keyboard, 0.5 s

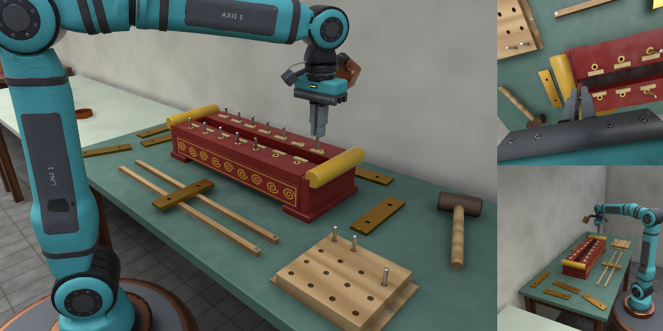R 149 320 838, 0 100 -1, -69 0 72, 7. Camera 1280, -1 43 90, 100 3 0

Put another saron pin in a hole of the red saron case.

> a13 f14 w92 x7
